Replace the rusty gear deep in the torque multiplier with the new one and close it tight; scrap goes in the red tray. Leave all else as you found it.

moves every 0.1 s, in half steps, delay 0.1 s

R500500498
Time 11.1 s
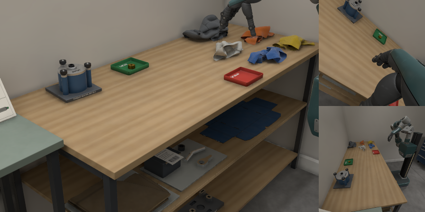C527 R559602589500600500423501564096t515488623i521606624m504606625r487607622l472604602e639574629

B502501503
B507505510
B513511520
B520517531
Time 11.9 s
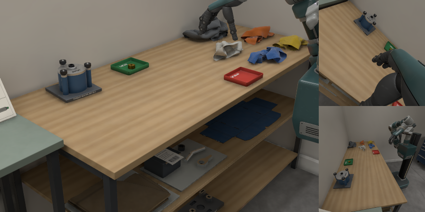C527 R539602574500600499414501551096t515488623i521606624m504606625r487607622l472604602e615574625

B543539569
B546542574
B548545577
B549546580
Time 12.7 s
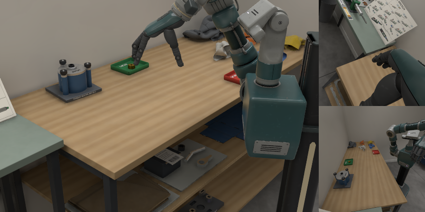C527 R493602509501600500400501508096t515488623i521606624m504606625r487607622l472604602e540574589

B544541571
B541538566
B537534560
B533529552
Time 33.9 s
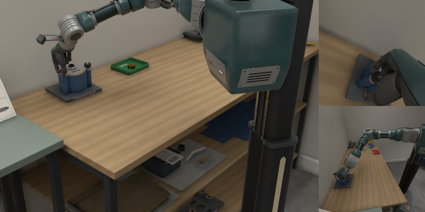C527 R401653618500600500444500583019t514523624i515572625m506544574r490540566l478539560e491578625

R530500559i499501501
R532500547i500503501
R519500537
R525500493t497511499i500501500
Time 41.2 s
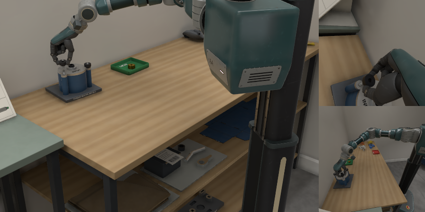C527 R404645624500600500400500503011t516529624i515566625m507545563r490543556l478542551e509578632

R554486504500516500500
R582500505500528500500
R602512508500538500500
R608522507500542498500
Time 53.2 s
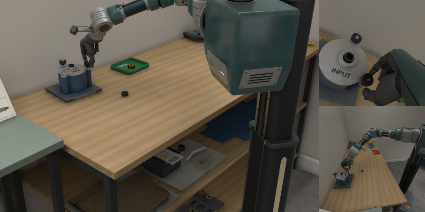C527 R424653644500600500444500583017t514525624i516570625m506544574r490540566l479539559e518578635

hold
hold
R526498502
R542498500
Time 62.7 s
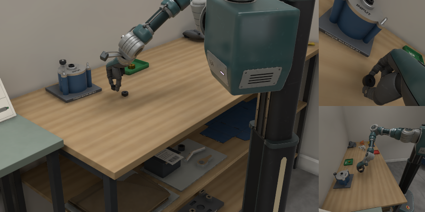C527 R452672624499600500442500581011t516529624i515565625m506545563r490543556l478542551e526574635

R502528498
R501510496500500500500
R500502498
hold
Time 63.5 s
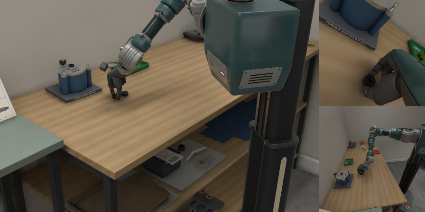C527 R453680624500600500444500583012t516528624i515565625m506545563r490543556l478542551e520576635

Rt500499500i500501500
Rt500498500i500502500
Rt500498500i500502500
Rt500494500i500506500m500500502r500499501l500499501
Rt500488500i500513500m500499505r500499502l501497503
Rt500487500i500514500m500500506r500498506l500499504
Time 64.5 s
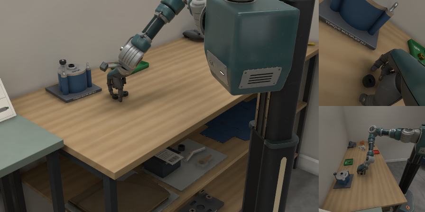C527 R453680624500600500444500583036t515512624i515582625m506544571r490541561l478539555e520576635

Rt501518498i501485499m500500498r500500502l501500499
Rt502525496i502478497m500500497r500501498l501500497
Ri502481496m500500497r500500497
Rt499489502i499509501m500500502r500500502l500500502
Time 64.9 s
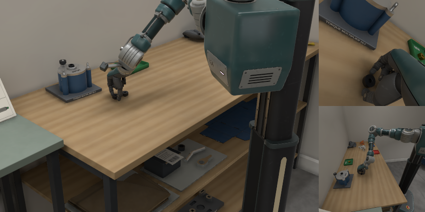C527 R453680624500600500444500583014t516527623i516569624m506544571r490540563l479539557e520576635

Rt498484502i498513501m500499504r500500502
Rt498483502i498514502r500500502
Rt499488500i499505500r500500502
R502496498t500493500i500499500l500500501
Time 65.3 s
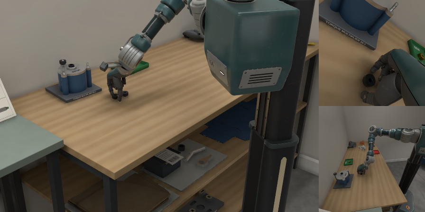C527 R453680624500600500444500583030t515516624i515579625m506543574r490540564l479539559e520576635

R502472498t501498500e524500503
R498444500t501504500
R489420505t500506500
R476408511t500505500
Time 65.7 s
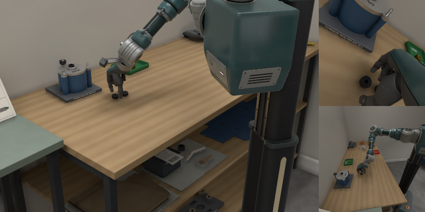C527 R452674624500600500444500583035t515511624i515578625m506543574r490540566l479539560e525575635

R461406519
R448412525
R437426532
R427442534
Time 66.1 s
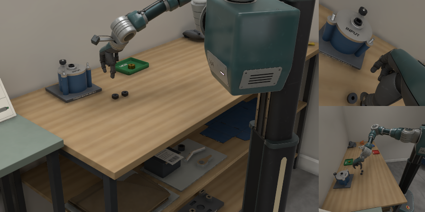C527 R444654628500600500444500583030t515516624i515578625m506543574r490540566l479539560e531573636

R416466539
R407486544
R405498545
R405500547
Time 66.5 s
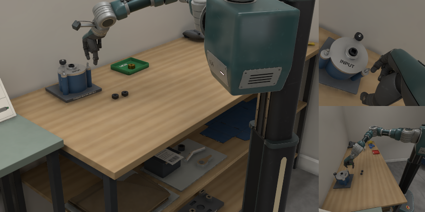C527 R426646637500600500443500582030t515516624i515578625m506543574r490540566l479539560e520576635

R405500547
R409500546
R424500538
R444500528e441508474
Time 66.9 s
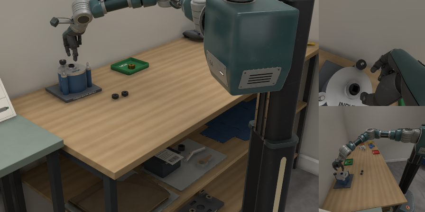C527 R405647648501600500443501582030t515516624i515578625m506543574r490540566l479539560e501579630

R471498516e464500483
hold
hold
hold
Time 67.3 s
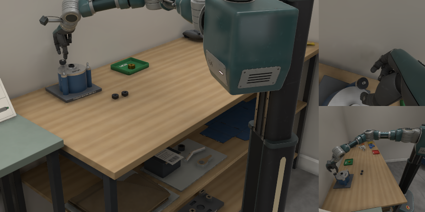C527 R397647652500600500443500582030t515516624i515578625m506543574r490540566l479539560e494580626

R502514498t500502500i500497500
R502526498t500504500i500495500
R502530498t500504500i500495500
R506526499t500504500i500495500
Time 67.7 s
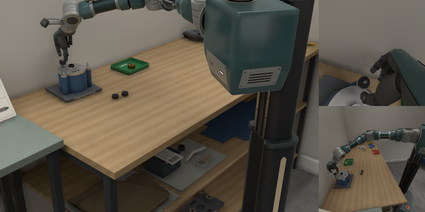C527 R397650652500600500444500583027t515517625i515576625m506543574r490540566l479539560e493581626

R526516500t500504500i500496500
R541504498t500505499i501495499m500501499r500500499l500500499
R513498480t500501500i500499500m500501500r499500500l501500500
R474498458t500504499i500495499
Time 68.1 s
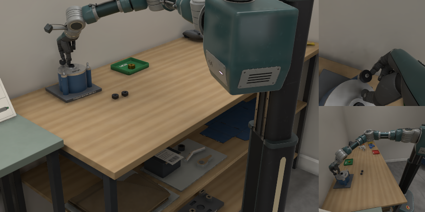C527 R401654652500600500444500583019t515522624i515571625m506543574r490540566l479539560e496581628

R469498449t501510498i502488498m500500498r500501498l500500498
R480498455t502517496i504476495m500500497r500500497l500500497
R475498492498498500500t502515496i505470494m500500497
R470498538t501509497m500500497r500500497l501501497
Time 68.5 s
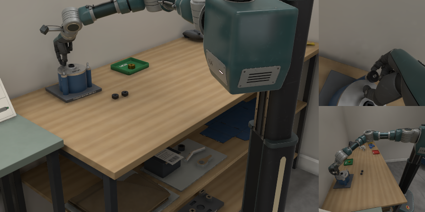C527 R397654647500600501444499583018t515530623i514581626m506544573r490540565l479539558e493581626

R497496562t498485504i498512503m500500502r500500502l500500502
R532500559m500500502r500500502l500499502
R535500551t496484503r500501503
R529502540t491487502m500500502r500500502l500500502
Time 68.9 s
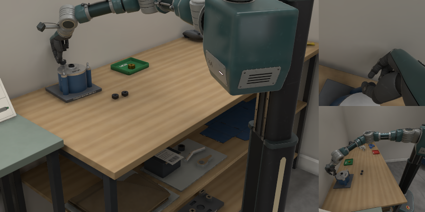C527 R393653653499600499443500582008t526532623i516566625m507544572r490540564l479539558e490582624

R542506504t486491502
R557508466t483496501
R524504447t484503500
R474496438t495505499
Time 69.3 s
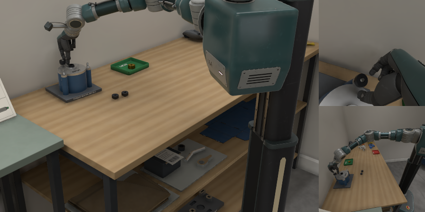C527 R401654655500600500444500583025t518517625i515570626m507544574r490540566l478539560e496581628

R466498441t500505499
R480500453
R475500494t503500500i502488499e470500484
R468498540i502483498
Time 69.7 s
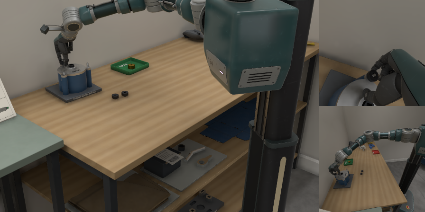C527 R397654646500600500444500583025t514524624i514583626m507544574r490540566l478539560e493582626

R496494560
R532498557i500499500
R534496549i500503500
R521498537t494506500i499503501
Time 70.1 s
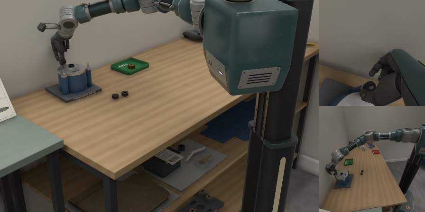C527 R393654653500600500443500582020t518521625i515567625m507544574r490540566l478539560e490582624

R527500494t495512499
R536500446t499509499
R511496433t500502500
R476496438t501499500
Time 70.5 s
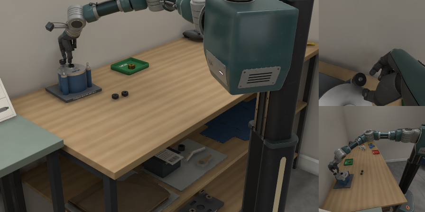C527 R401654655500600500444500583018t514525624i515571626m507544574r490540566l478539560e496581628

R473498450
R482500457i502492499
R476498497i503485499
R468496542i502483498
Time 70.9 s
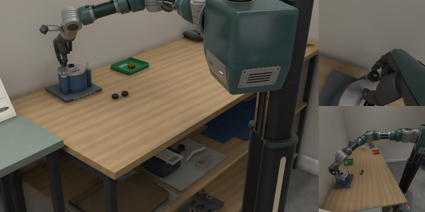C527 R397654645500600500444500583024t514524624i514582626m507544574r490540566l478539560e493582626

R497498564i501493499
R532500559i500501500
R534496549
R521498537
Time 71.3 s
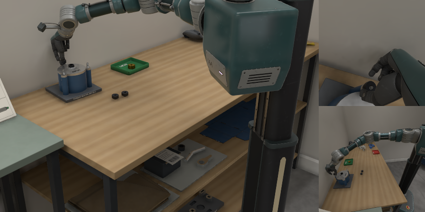C527 R394654654500600499443501582022t520518625i516567625m507544574r490540566l478539560e490582624

R525500493t496512498i499502500
R536500446t499509499
R513494433t500502500
R476494438t501499500
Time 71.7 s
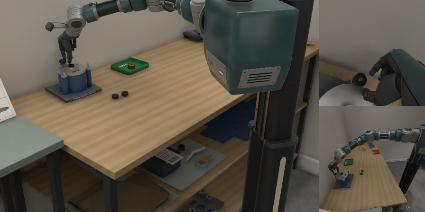C527 R401654655500600500444500583017t514525624i515570625m507544574r490540566l478539560e496581628

R473498450
R482500457t501498500i502492499e479498491
R476498499i503485499
R468496542i502482499
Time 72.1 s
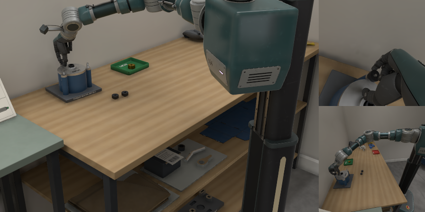C527 R397653646500600500444500583025t515524624i513584626m507544574r490540566l478539560e493581626

R497498562i501493500
R530500559i500501500
R532496549
R521498539t494506499i499503500
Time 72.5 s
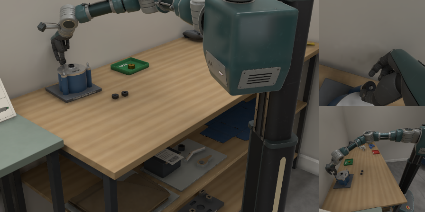C527 R394653654500600499443501582023t520518625i516567625m507544574r490540566l478539560e490582624

R514500500t495513499
R516500458t499511499
R507496452t501502500
R492494469
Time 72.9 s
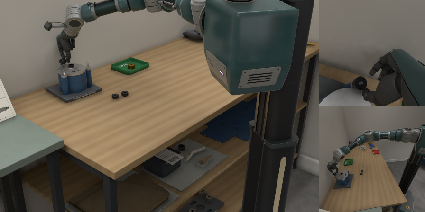C527 R399654656500600500444500583017t514525624i515570625m507544574r490540566l478539560e494582626

R490498484t501498500
hold
Rt500499500
hold
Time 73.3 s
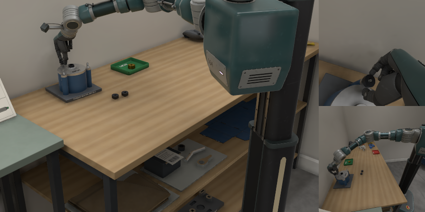C527 R397653652500600500444500583018t515524624i515570625m507544574r490540566l478539560e492582626

hold
hold
R524498499
R541498498
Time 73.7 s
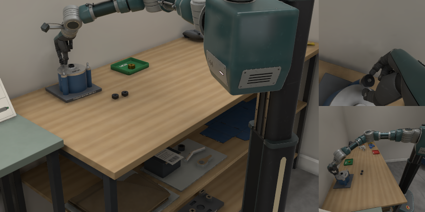C527 R397653652500600500444500583018t515524624i515570625m507544574r490540566l478539560e492582626

R515496480
R476496458
R468498451
R478498455i502493500
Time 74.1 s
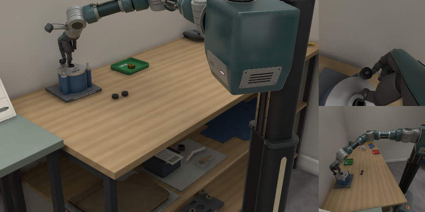C527 R400653650500600500445500583022t515524624i513577626m507544574r490540566l478539560e495581627

R475498494i503485499
R468498540i502483498
R497498562i500494499
R530498559i499501500
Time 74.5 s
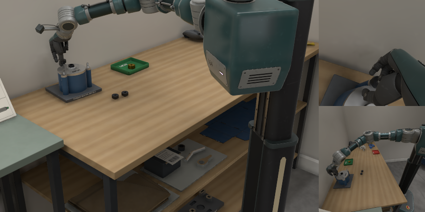C527 R393653649500600500444500583018t515523624i516568625m507544574r490540566l478539560e488583623

R534496549i499503501
R523498538i500503501
R527500494t496512499
R536500446t499508499
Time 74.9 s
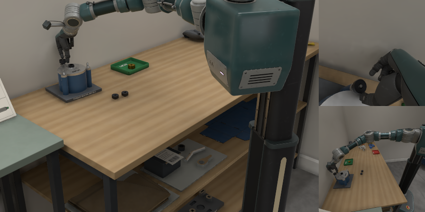C527 R397653659500600500444500583023t515518625i515570625m507544574r490540566l478539560e492583625

R512496431t500502500
R476496438t501499500e472502486
R471498449e468502483
R480500457i502492499e479502489
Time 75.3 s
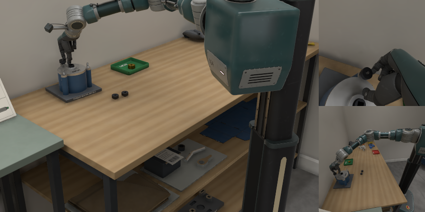C527 R400653650500600501445499583021t514525624i513577626m507544574r490540566l478539560e495581627

R476500497i502485498e472504484
R470498542i501484498
R495496564i500495499
R530500559i500501500
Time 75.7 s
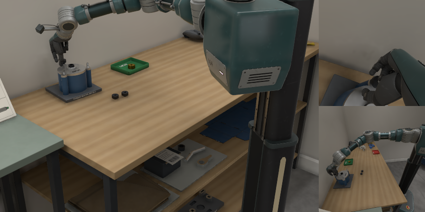C527 R393653648500600500444500583018t515524624i515569625m507544574r490540566l478539560e488582623

R534496549i500503501
R523498538t494506500
R527500496t495512499
R537500449t499510499
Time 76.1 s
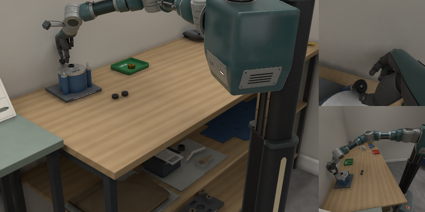C527 R397653659500600500444500583025t515517625i515570625m507544574r490540566l478539560e492582625

R511496433t500502500
R476496438t501499500
R473500448
R482500457i502492499
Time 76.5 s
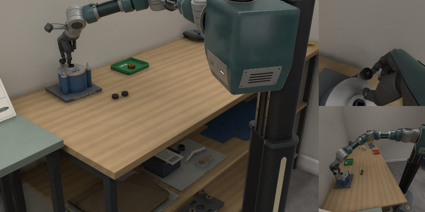C527 R400653650500600501445499583021t514525624i513577626m507544574r490540566l478539560e495581627

R476498497i502485499
R468496542i501483498
R495498564i500494499
R530500559i500501500
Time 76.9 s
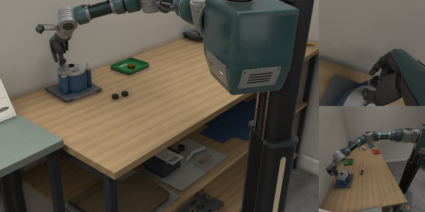C527 R393653649500600500444500583017t515524624i515569625m507544574r490540566l478539560e488583623

R534498549
R525498538t494505499
R529500496t494512499i499502501
R537500451t498511499
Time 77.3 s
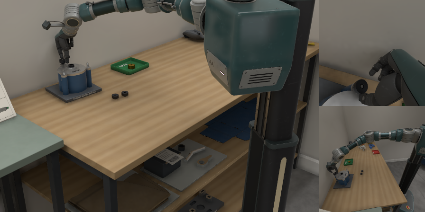C527 R397653659500600500444500583025t515517625i515569625m507544574r490540566l478539560e492582625

R511496433t500503500
R476496438t501499500
R471498447
R482500457t501498500i502492499
